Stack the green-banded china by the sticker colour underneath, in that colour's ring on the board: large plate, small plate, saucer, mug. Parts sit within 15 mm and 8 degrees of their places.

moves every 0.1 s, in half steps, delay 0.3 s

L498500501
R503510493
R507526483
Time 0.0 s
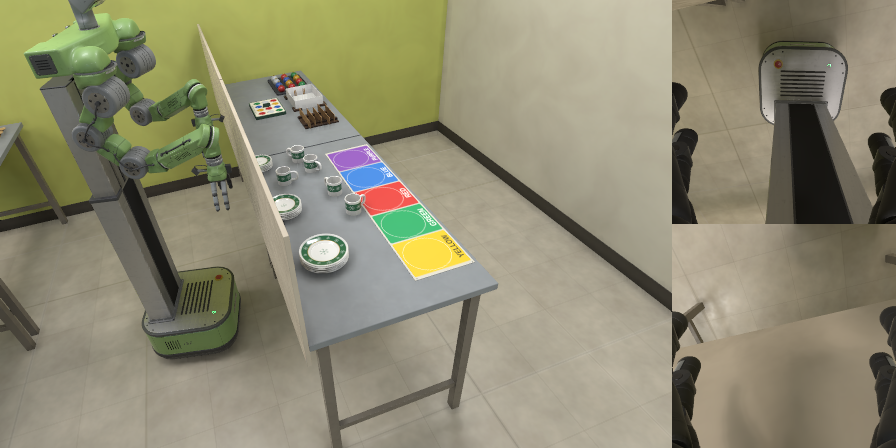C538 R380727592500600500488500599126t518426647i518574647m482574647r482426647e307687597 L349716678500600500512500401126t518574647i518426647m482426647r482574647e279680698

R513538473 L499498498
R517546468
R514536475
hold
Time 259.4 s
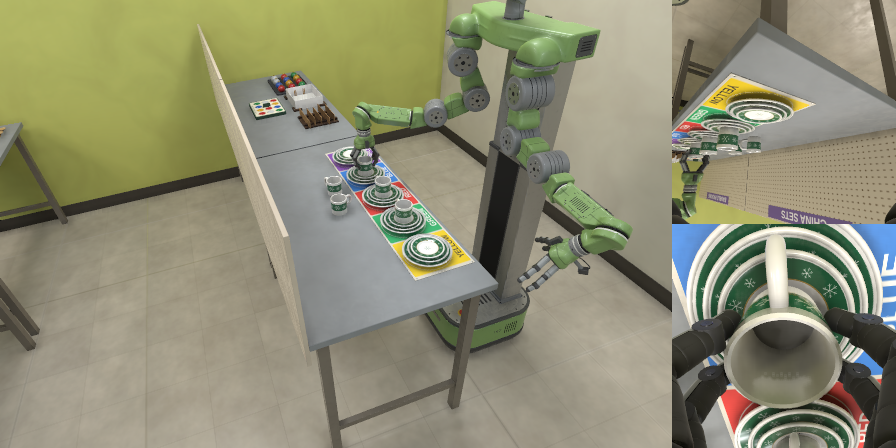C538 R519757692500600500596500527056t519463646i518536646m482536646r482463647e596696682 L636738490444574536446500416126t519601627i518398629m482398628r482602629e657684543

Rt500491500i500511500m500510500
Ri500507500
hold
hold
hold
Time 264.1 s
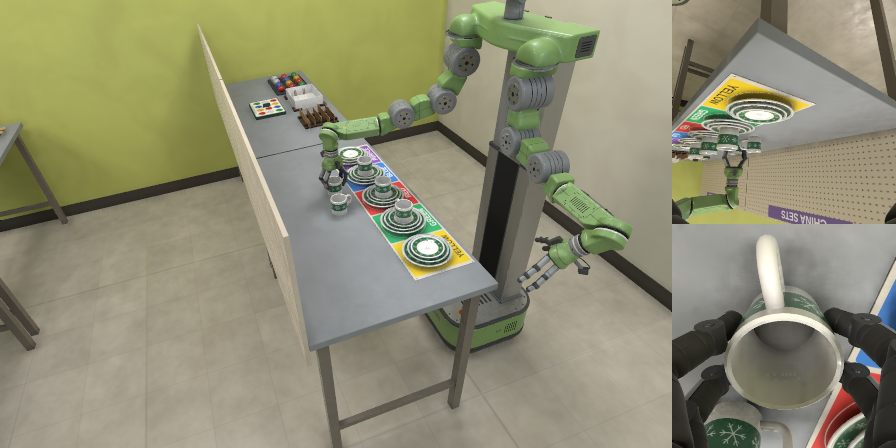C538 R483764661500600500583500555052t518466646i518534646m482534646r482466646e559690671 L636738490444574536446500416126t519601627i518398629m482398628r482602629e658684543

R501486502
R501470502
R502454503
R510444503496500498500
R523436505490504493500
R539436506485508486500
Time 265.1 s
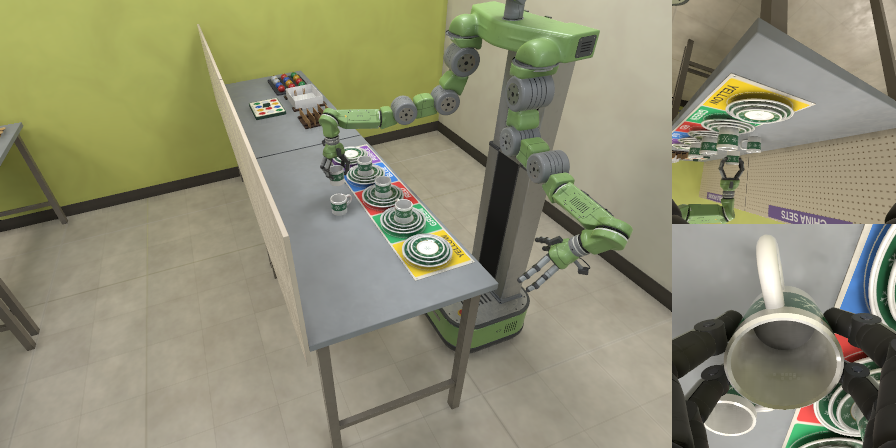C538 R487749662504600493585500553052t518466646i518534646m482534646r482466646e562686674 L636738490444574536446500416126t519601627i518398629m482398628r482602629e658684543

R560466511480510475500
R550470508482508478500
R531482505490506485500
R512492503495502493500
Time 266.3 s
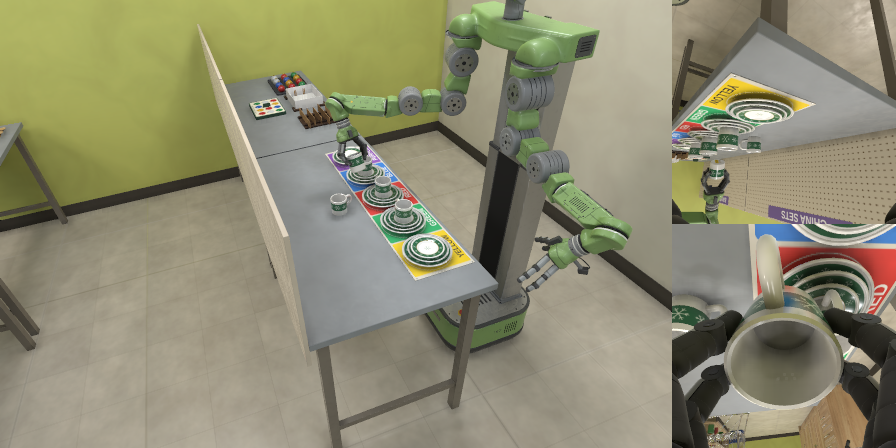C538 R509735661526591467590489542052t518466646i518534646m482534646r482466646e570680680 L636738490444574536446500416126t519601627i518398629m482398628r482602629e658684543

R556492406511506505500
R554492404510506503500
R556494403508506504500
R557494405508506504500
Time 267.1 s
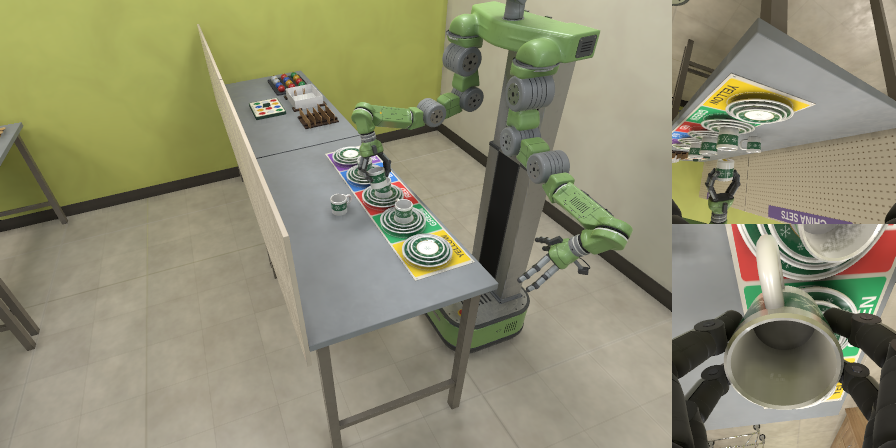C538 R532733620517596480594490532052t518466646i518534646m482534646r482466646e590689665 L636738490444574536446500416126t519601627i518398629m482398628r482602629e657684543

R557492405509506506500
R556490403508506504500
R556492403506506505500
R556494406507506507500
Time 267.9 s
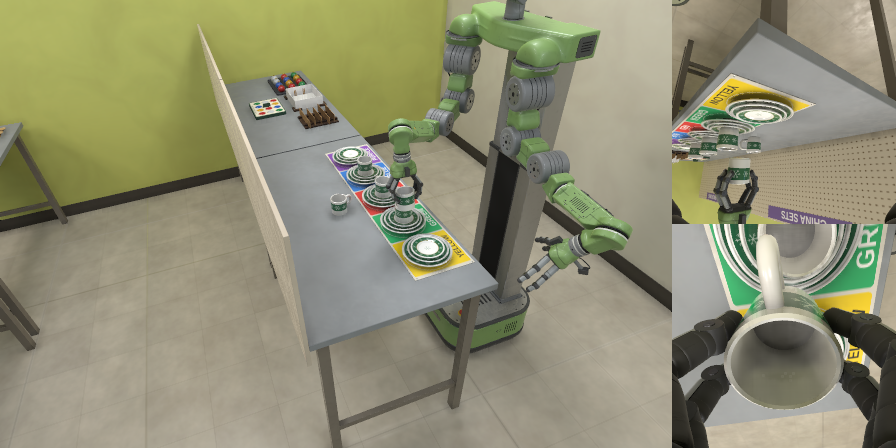C538 R554732580507599492597495523052t518466646i518534646m482534646r482466646e593690646 L636738490444574536446500416126t519601627i518398629m482398628r482602629e657684543

R547540422505506507500
R533566447503504505500
R518582470
R506582491
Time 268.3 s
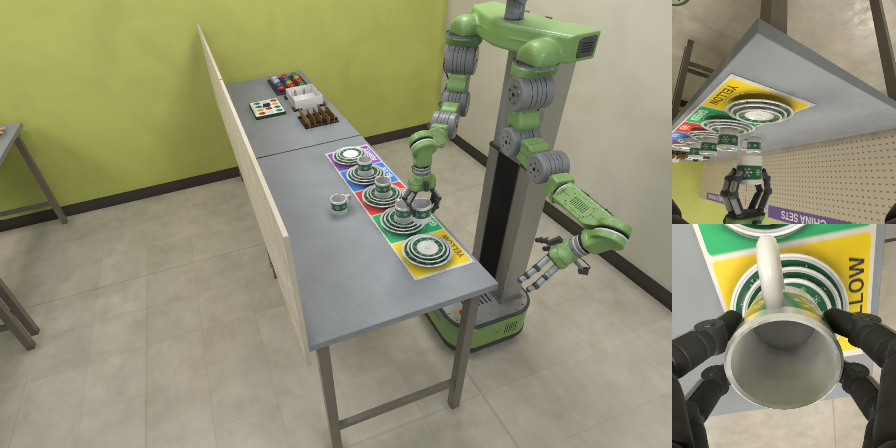C538 R565733559503600498598497519052t518466646i518534646m482534646r482466646e595685629 L636738490444574536446500416126t519601627i518398629m482398628r482602629e657684543

R500568503
R497552507
R499536506t500512497i501483496m501482496r501517496
R500516503t500504499i500494499m500494499r500506499
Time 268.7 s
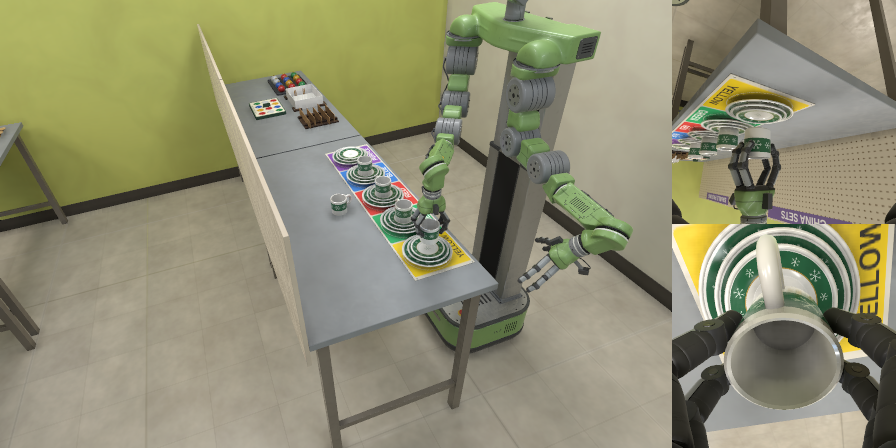C538 R570749550501600501599499517052t518466646i518534646m482534646r482466646e596688623 L636738490444574536446500416126t519601627i518398629m482398628r482602629e657684543

R500504503t500499500i500501500m500501500r500499500
Rt500499500i500501500m500501500r500499500
Rt500498500i500501500m500501500r500499500
Rt500498500i500502500m500502500r500498500
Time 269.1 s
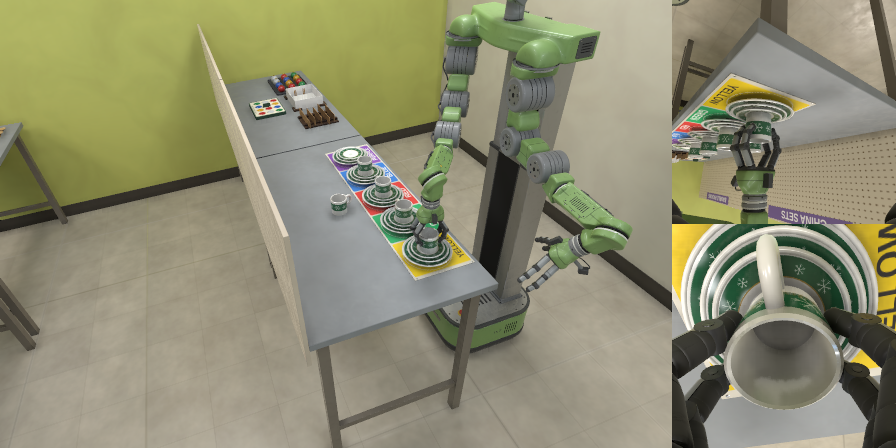C538 R570757550501600500599499517054t519465646i518535646m482535646r482465647e596692623 L636738490444574536446500416126t519601627i518398629m482398628r482602629e657684543

Rt500494500i500506500m500505500r500494500
Rt500490500i500512500m500511500r500488500
Rt500491500i500510500
R502498503r500494500
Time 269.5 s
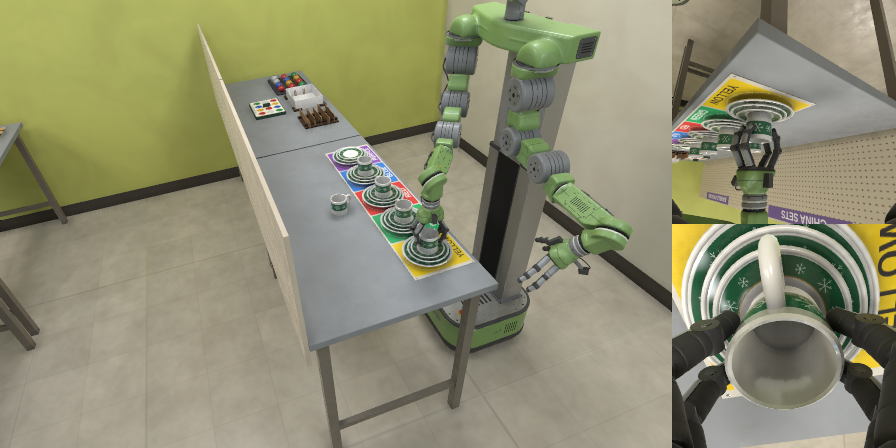C538 R570757550501600500599499517058t519463646i518537647m482537646r482463647e596692623 L636738490444574536446500416126t519601627i518398629m482398628r482602629e657684543

Ri500502500
hold
hold
hold
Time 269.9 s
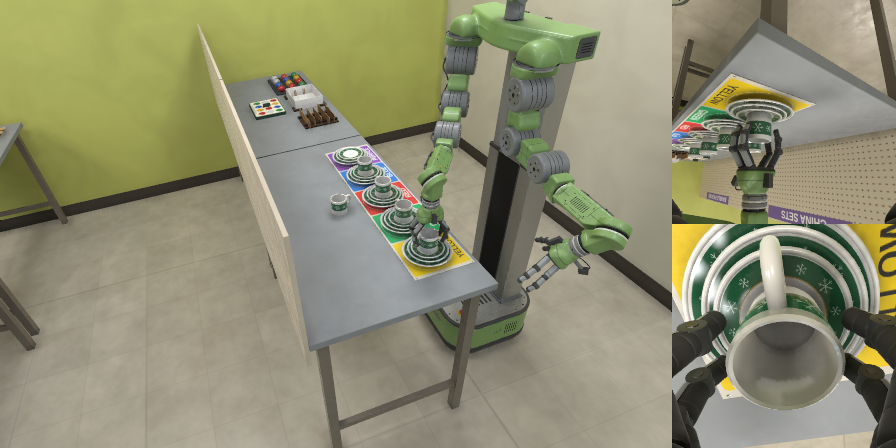C538 R570757550501600500599499517079t519453646i518547647m482547646r482453647e596692623 L636738490444574536446500416126t519601627i518398629m482398628r482602629e657684543

R501476502
R500450503
R494426509500502500500
R486418518501506502500t500499500i500501500m500501500r500499500
R464426536501512502500
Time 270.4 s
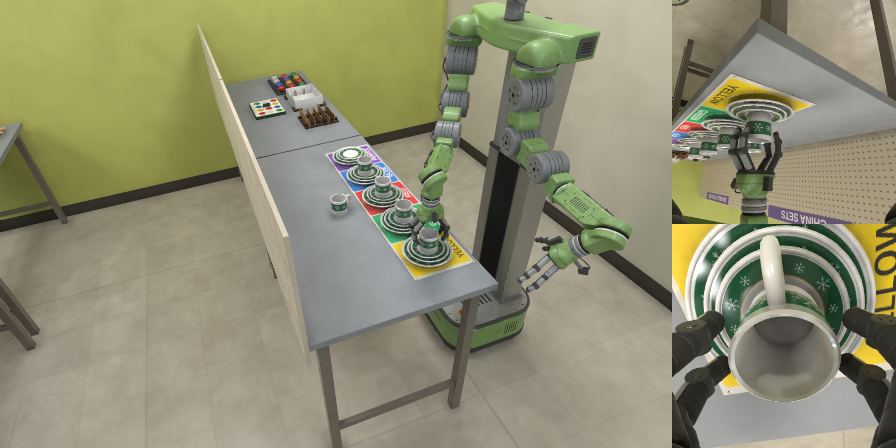C538 R570754550501600500599499517080t519452646i518548647m482548646r482452647e596691623 L636738490444574536446500416126t519601627i518398629m482398628r482602629e657684543

R444444555502518499500
R430474567502524499500r500499500
R422498573500526500500
R422510576501526502500
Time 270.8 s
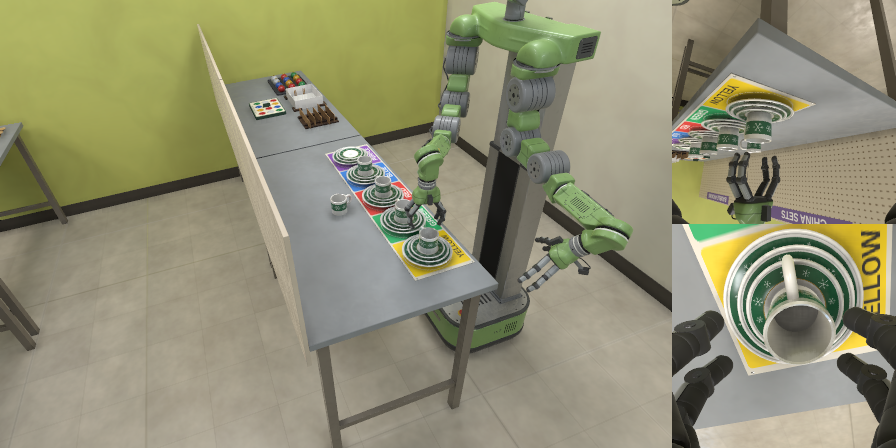C538 R563737557500600500600500509081t519452646i518549647m482548646r482452647e594687627 L636738490443574536446500416126t519601627i518398629m482398628r482602629e657684543

R423512575503526500500
R422514573503526500500
R422514573500524500500
R423514575500524500500
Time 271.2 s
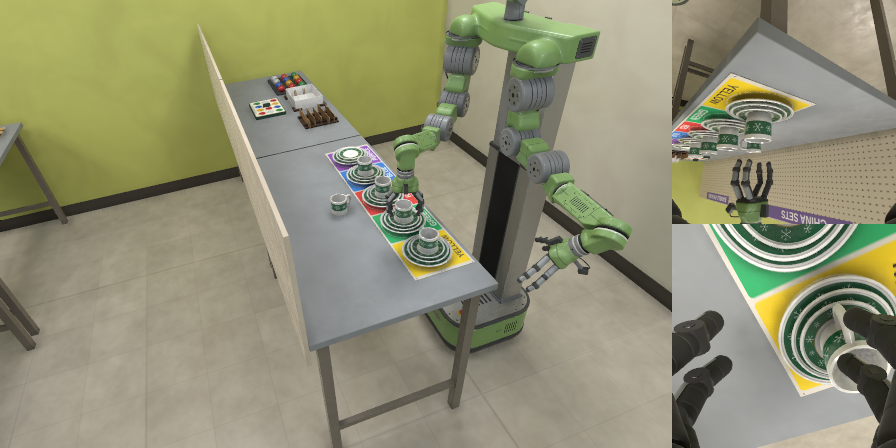C538 R548738571500600500600500491081t519452646i518549647m482548646r482451647e590689634 L636738490444574536446500416126t519601627i518398629m482398628r482602629e657684543

R424512572501526502500
R424514572501526502500
R424514572501524502500
R422512573501524502500e466494524
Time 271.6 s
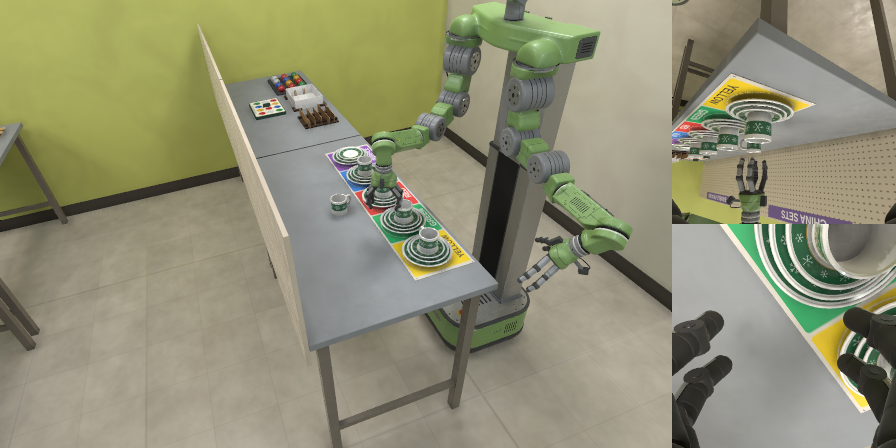C538 R529742588501600500595499470081t519451646i518549647m482548646r482451647e582692643 L636738490444574536446500416126t519601627i518398629m482398628r482602629e657684543

R422512573501526502500
R424512572500526503500
R425514574500526503500
R425512571500524500500
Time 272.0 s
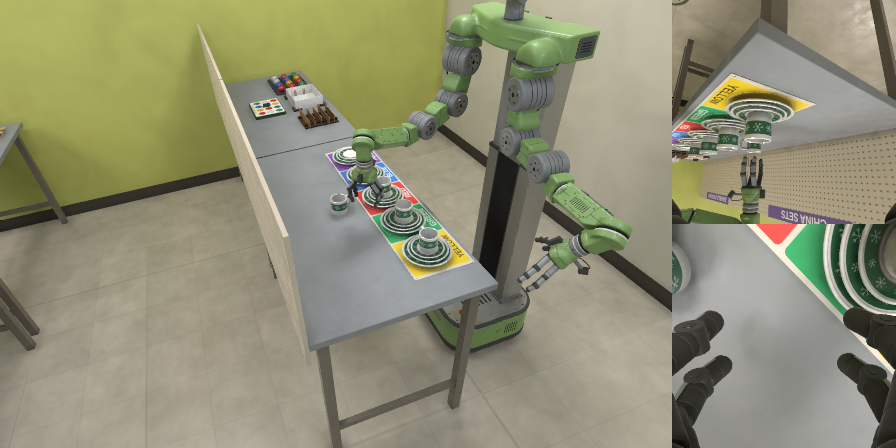C538 R514744602501600500589500455081t519451646i518549647m482548646r482451647e576692647 L636738490443574536446500416126t519601627i518398629m482398628r482602629e658684543

R429512568500522500500
R437510560500520503500
R450508551500518503500
R474502529501510502500
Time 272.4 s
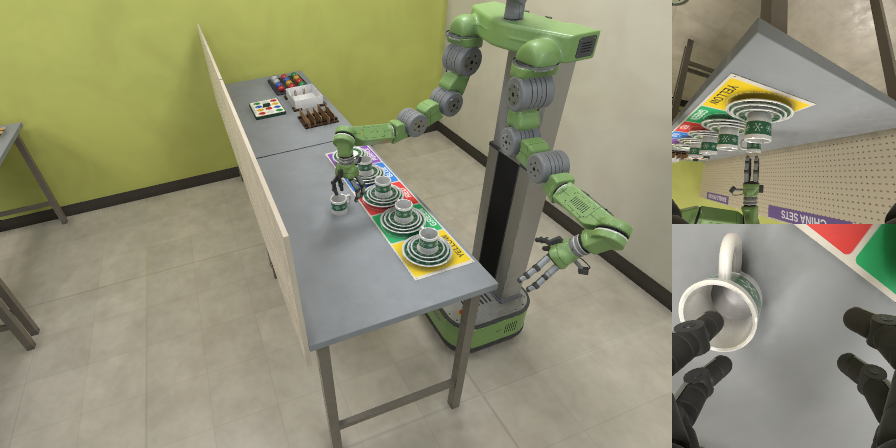C538 R497748617501600500579499439081t519451646i518549647m482548646r482451647e567690652 L636738490443574536446500416126t519601627i518398629m482398628r482602629e658684543

R493498510
hold
hold
R500522500
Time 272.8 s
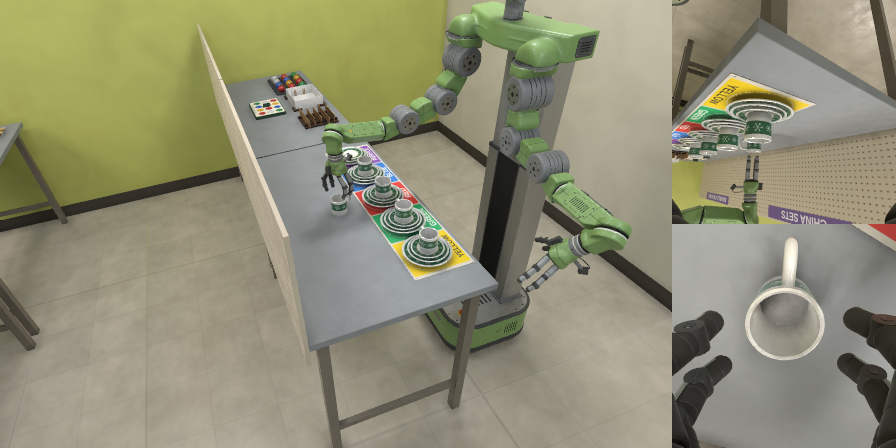C538 R488749625500600500573500431081t519451646i518549647m482548646r482451647e560688655 L636738490444574536446500416126t519601627i518398629m482398628r482602629e658684543

R499546498498500501500
R500554500
R501550502
R501542502
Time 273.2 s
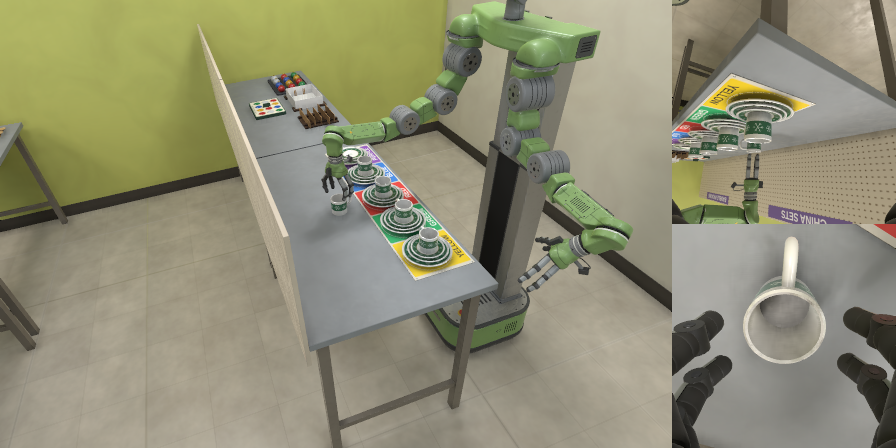C538 R488753625500600500573500431081t519451646i518549647m482548646r482451647e560688655 L636738490443574536446500416126t519601627i518398629m482398628r482602629e658684543

R503530500
R504514502
hold
hold
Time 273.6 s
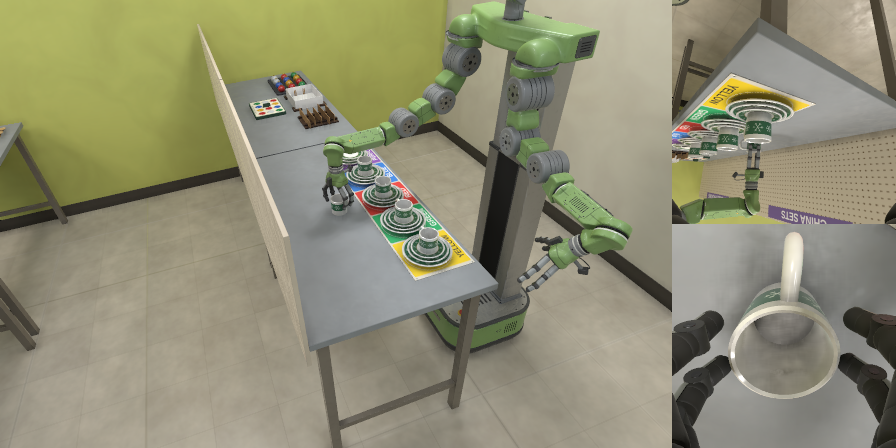C538 R488764624500600500573500431081t519451646i518549647m482548646r482451647e559691655 L636738490444574536446500416126t519601627i518398629m482398628r482602629e658684543

Rt500503500i500497500m500497500r500503500
Rt500509500i500492500m500491500r500508500
Rt500512500i500488500m500487500r500512500
Rt500510500i500488500m500488500r500512500
Rt500511500i500488500m500488500r500512500
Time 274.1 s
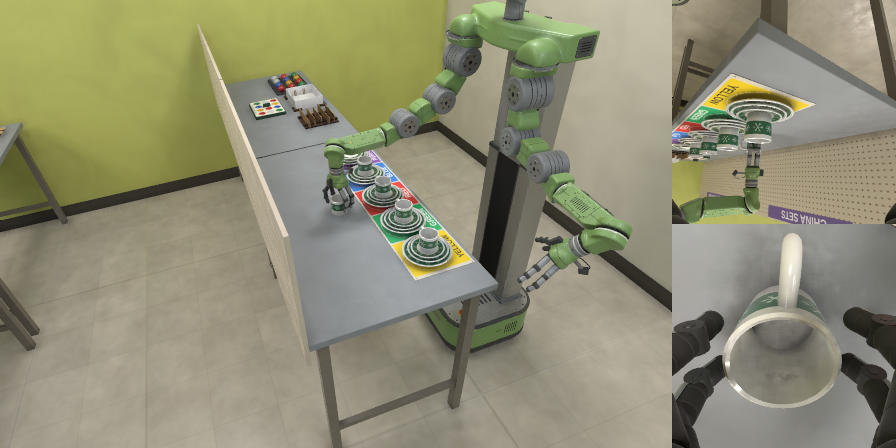C538 R488764625499600500573500431078t519453646i518547647m482547646r482453647e559692655 L636738490444574536446500416126t519601627i518398629m482398628r482602629e658684543

Rt500504500i500488500m500489500r500512500
Rt500504499i500492499m500492499r500508499
Rt500511498i500484496m500484496r500516496
Rt500517496i500477493m500477493r500524493
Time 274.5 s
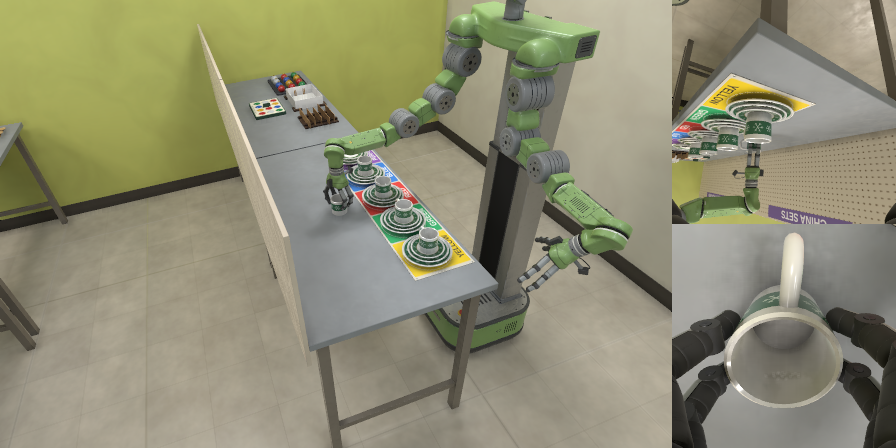C538 R488764625499600500573500431055t519465647i518536647m482535647r482464647e559692655 L636738490444574536446500416126t519601627i518398629m482398628r482602629e658684543

Rm500478494
Ri500478494
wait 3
R500484503
R500468503
R502452506
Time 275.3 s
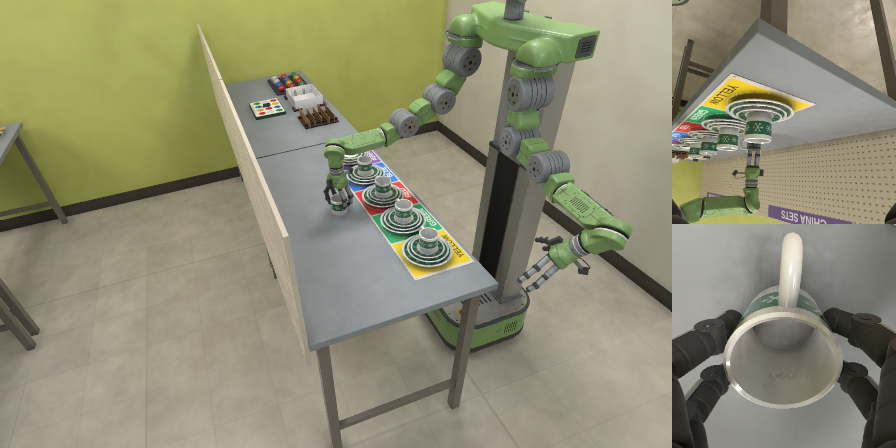C538 R488764625499600500573500431052t519466646i518534647m482533646r482465647e559692655 L636738490444574536446500416126t519601627i518398629m482398628r482602629e658684543

R504442512498496497500
R506436533493488493500
R508438553487482489500
R510452569482476486500
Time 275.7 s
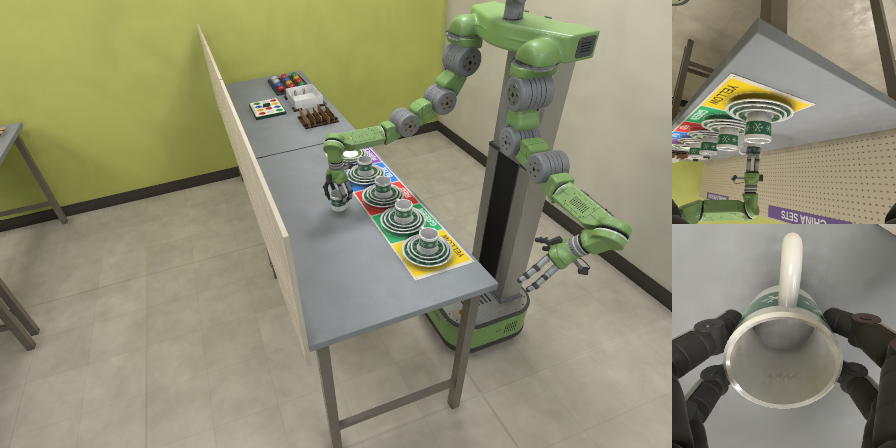C538 R488757625499600500573500432052t519466646i518534647m482533646r482465647e560691655 L636738490444574536446500416126t519601627i518398629m482398628r482602629e658684543

R512462575480474485500
R512468578480472485500
R513470577478472486500
R513470577476472487500
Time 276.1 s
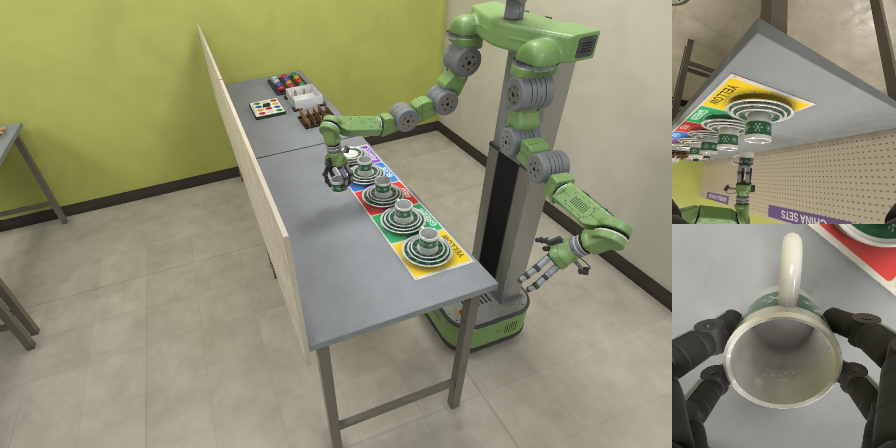C538 R490746636508599490582488444052t519466646i518534647m482533646r482465647e560688662 L636738490444574536446500416126t519601627i518398629m482398628r482602629e658684543

R513470577476474487500
R511472571477476489500
R509474560481480491500
R507484537489488495500e488470521
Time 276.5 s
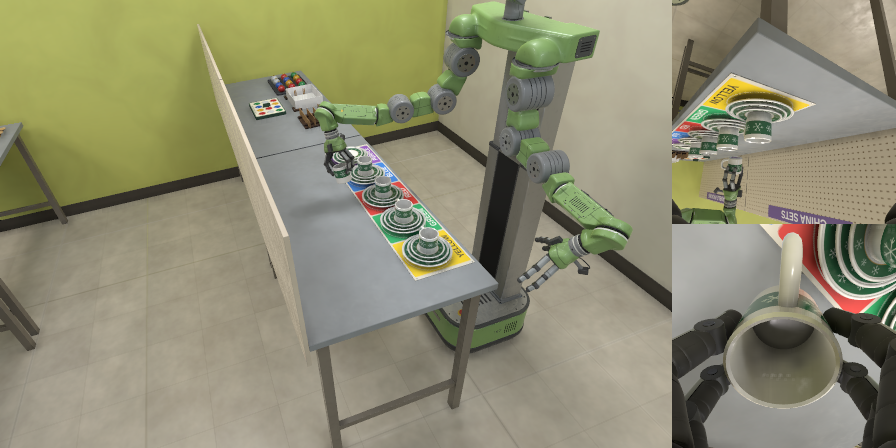C538 R493739652520595476589472465052t519466646i518534647m482533646r482465647e558684672 L636738490444574536446500416126t519601627i518398629m482398628r482602629e658684543

Re495484506
hold
hold
hold
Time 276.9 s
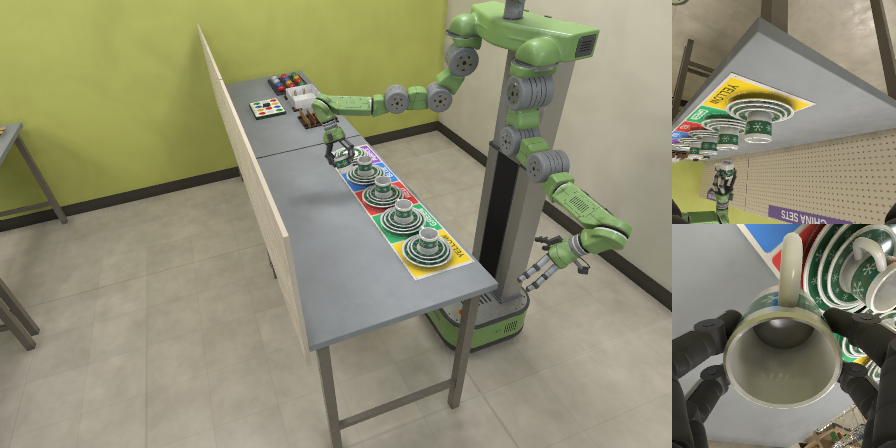C538 R495735662528590468591464480052t519466646i518534647m482533646r482465647e554676680 L636738490444574536446500416126t519601627i518398629m482398628r482602629e658684543

R502498503
R503498518500496503500
R506498543500490507500
R509498565504484512500
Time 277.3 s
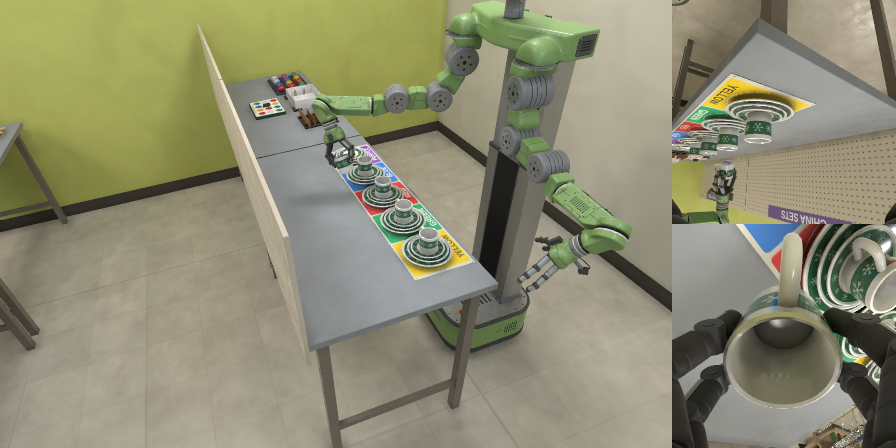C538 R495735661528591468591464479052t519466646i518534647m482533646r482465647e554676680 L636738490444574536446500416126t519601627i518398629m482398628r482602629e658684543

R512498582505480514500
R513498594504476516500
R513500601506474518500e525510531
R512500602507474517500e524510530
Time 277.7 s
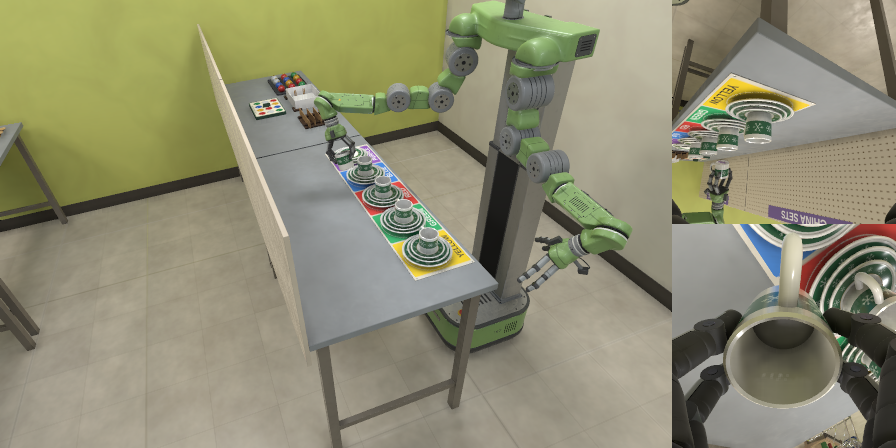C538 R496735674524593473595472489052t519466646i518534647m482533646r482465647e558676684 L636738490444574536446500416126t519601627i518398629m482398628r482602629e658684543

R513498604509472516500e521502529 Le500502500
R513498604509472516500
R513500604509472516500
R513498604510472515500
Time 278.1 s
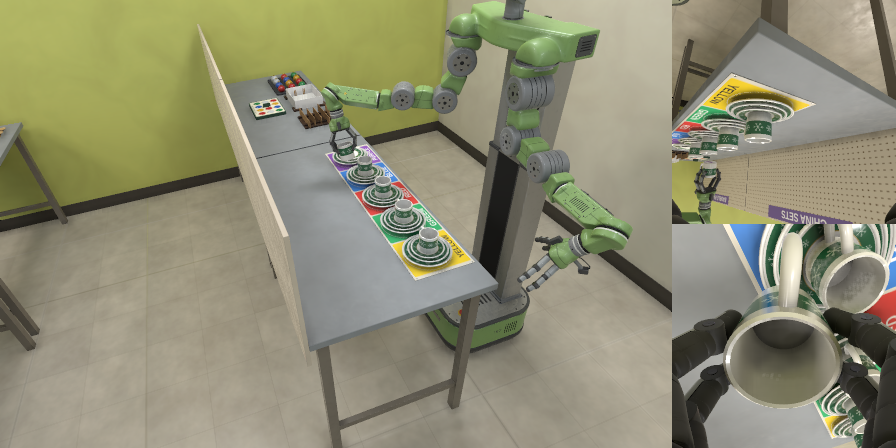C538 R498736693517596480599483505052t519466646i518534647m482533646r482465647e562677689 L636738490444574536446500416126t519601627i518398629m482398628r482602629e658684543

R513500604510472515500
R512506602512472513500
R514520598512474513500
R512540582510478510500
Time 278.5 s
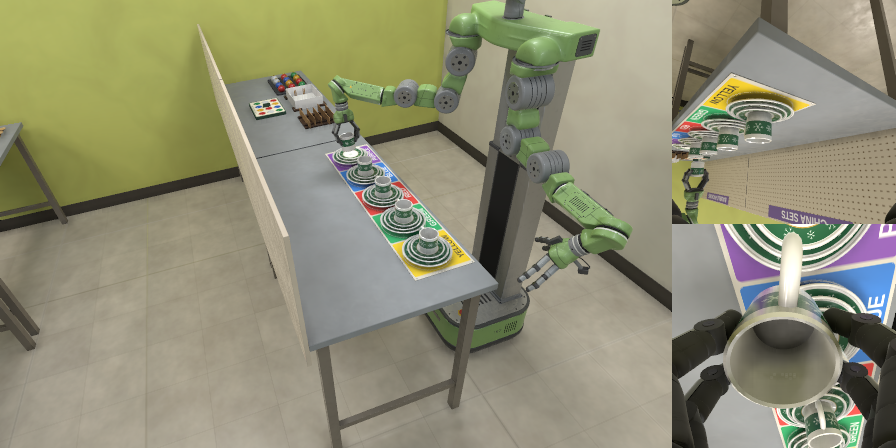C538 R501736719508599491596495528052t519466646i518534647m482533646r482465647e568678698 L636738490444574536446500416126t519601627i518398629m482398628r482602629e658684543

R509560560507484507500
R504568536506490505500
R503566518
R502552503
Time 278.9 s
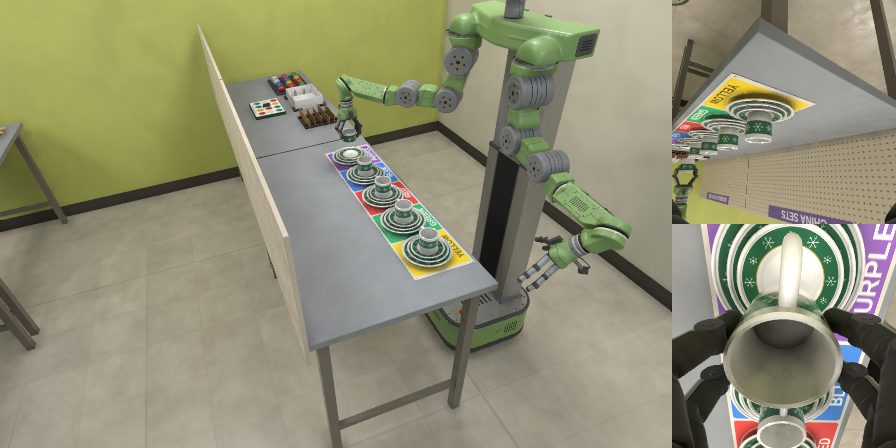C538 R503742736502600498591499542052t519466646i518534647m482533646r482465647e570680702 L636738490444574536446500416126t519601627i518398629m482398628r482602629e658684543

R502536499501500502500
R502520499t500508499i500489498m500489498r500512498
R502508499t500499500i500499500m500499500r500501500
Ri500501500m500501500r500499500
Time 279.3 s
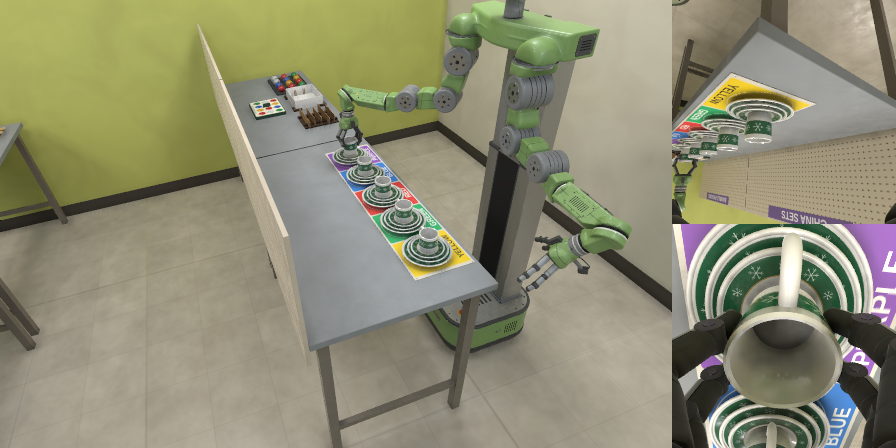C538 R503755739501600500589500545052t519466646i518534647m482533646r482465647e571686703 L636738490444574536446500416126t519601627i518398629m482398628r482602629e658684543

Rt500499500i500501500m500501500r500499500
Rt500498500i500501500m500501500r500498500
Rt500497500i500502500m500502500r500498500
Rt500491500i500509500m500510500r500492500
Rt500490500i500513500m500514500r500489500
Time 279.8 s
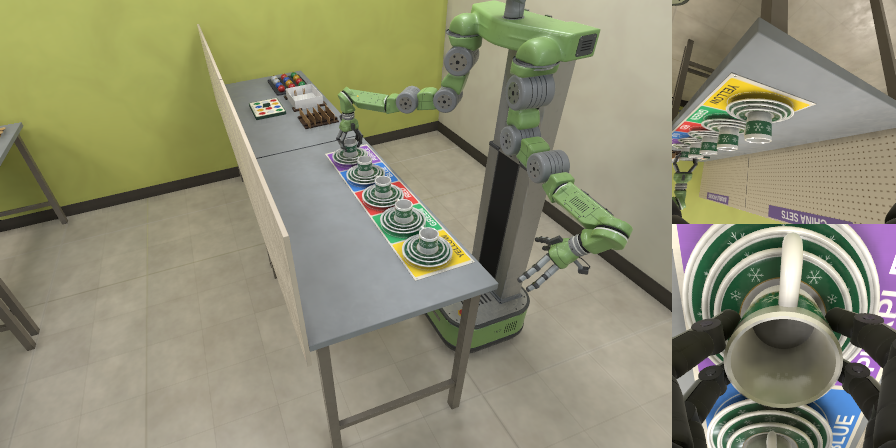C538 R503757739500600500589500545057t519463646i518536647m482536646r482463647e571688703 L636738490444574536446500416126t519601627i518398629m482398628r482602629e658684543

Ri500509500m500510500r500491500
Rm500504500
hold
hold
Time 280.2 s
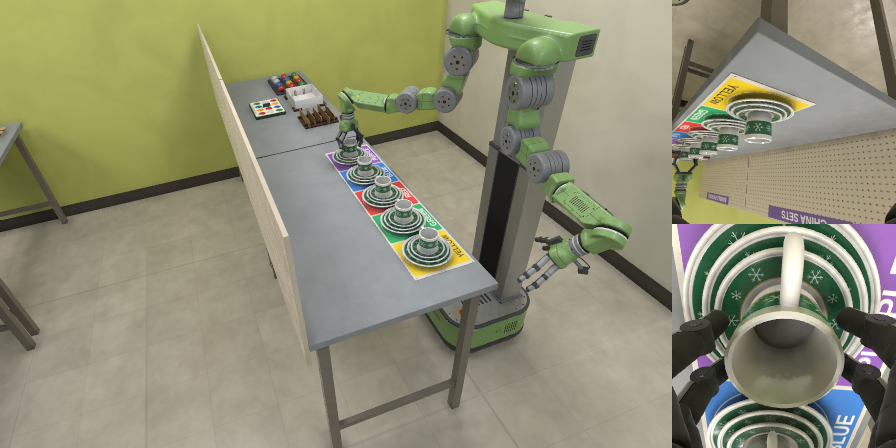C538 R503757739500600500589500545076t519454646i518546647m482546647r482455647e571688703 L636738490444574536446500416126t519601627i518398629m482398628r482602629e658684543

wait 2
R501476502
R501452502
R503428500
R504414499
R503404500
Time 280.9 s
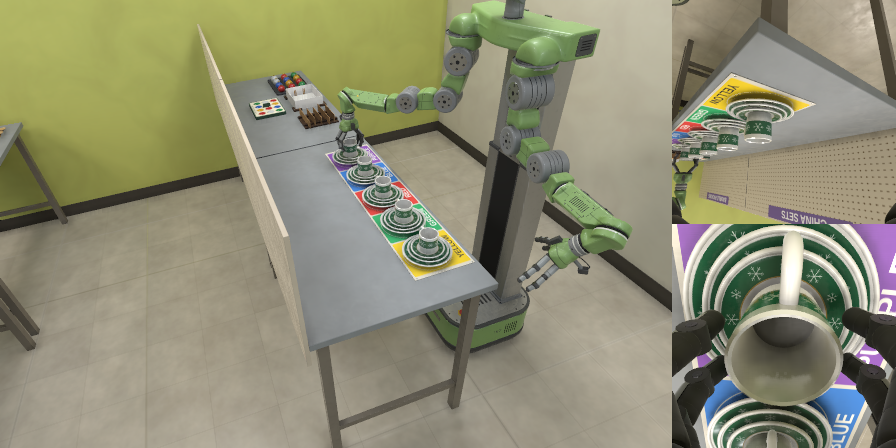C538 R503754739500600500589500545080t519452646i518548647m482548647r482452647e571686703 L636738490444574536446500416126t519601627i518398629m482398628r482602629e658684543

R501404502
R501414502
R501430502
R501460502
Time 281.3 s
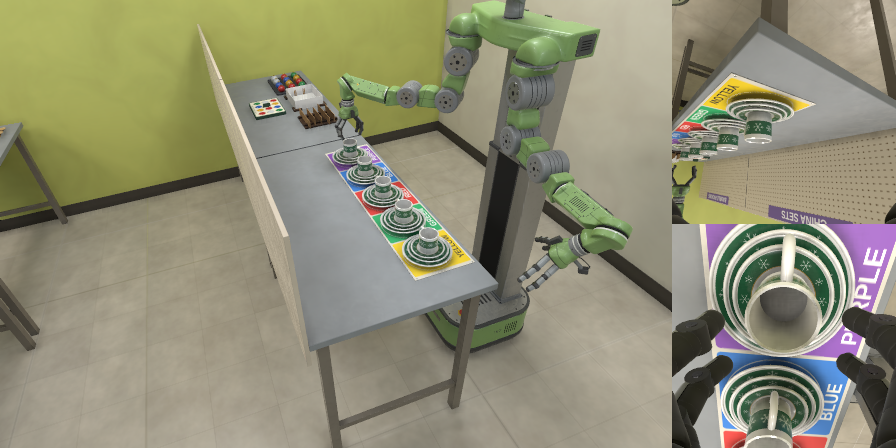C538 R503736739499600500589500545080t519452646i518548647m482548647r482452647e571678703 L636738490444574536446500416126t519601627i518398629m482398628r482602629e658684543

hold
hold
hold
hold
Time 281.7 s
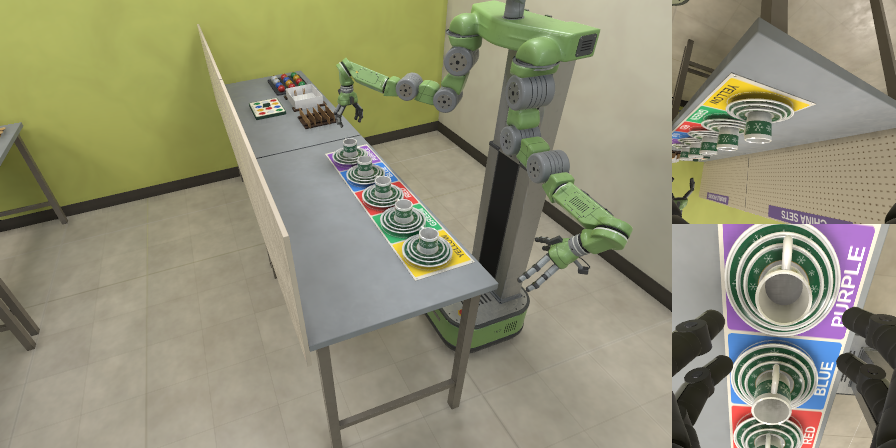C538 R503723739500600500589500545080t519452646i518548647m482548647r482452647e570673704 L636738490444574536446500416126t519601627i518398629m482398628r482602629e658684543

hold
hold
hold
hold
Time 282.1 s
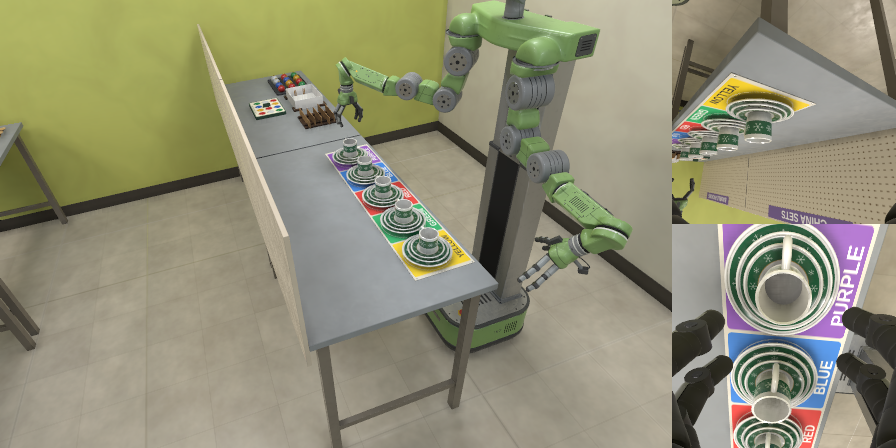C538 R503724739500600500589500545080t519452646i518548647m482548647r482452647e570673704 L636738490444574536446500416126t519601627i518398629m482398628r482602629e658684543

hold
hold
hold
hold
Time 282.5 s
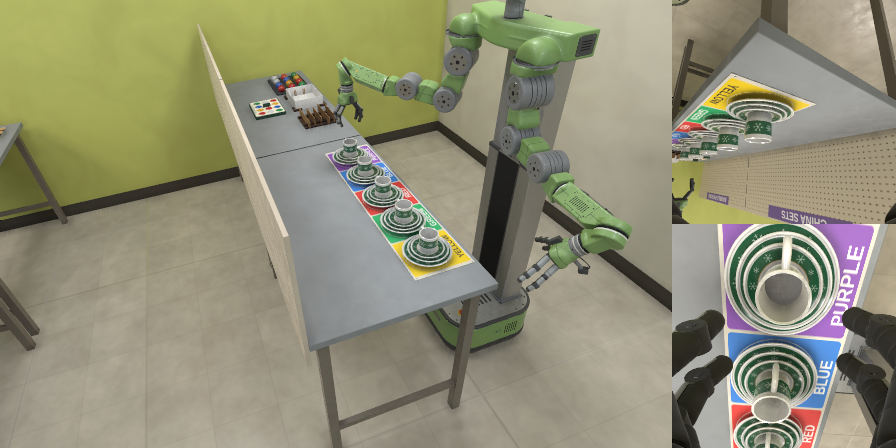C538 R503724739500600500589500545080t519452646i518548647m482548647r482452647e570673704 L636738490444574536446500416126t519601627i518398629m482398628r482602629e658684543

done
